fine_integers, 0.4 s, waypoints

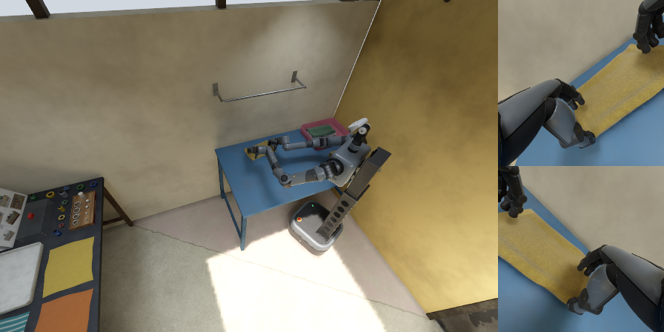R 679 56 49, 9 -2 -100, 98 -18 10, 58, tips 17 9 124, 27 84 125, 6 84 125, -16 84 121. L 724 256 50, 11 -4 -99, -95 28 -11, 57, tips 17 -10 124, 27 -83 124, 6 -84 124, -16 -84 121. Base. Camera -191 1284 1469, 45 -48 -75, -69 -72 5
67936,5632,4901,23578,19563,869,5766,1679,949,12356,2689,8352,12481,560,8376,12479,-1593,8417,12082,72443,25610,5029,-18397,24646,-1425,5743,1697,-976,12370,2689,-8335,12441,560,-8404,12446,-1588,-8369,12087,0,0,0

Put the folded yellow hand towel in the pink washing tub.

67952,5685,2290,23581,19562,890,5746,1696,978,12356,2734,8367,12483,560,8396,12482,-1634,8372,12085,72486,25330,2364,-18386,24639,-1428,5783,1706,-950,12368,2734,-8350,12443,560,-8447,12447,-1634,-8370,12085,-4,0,1
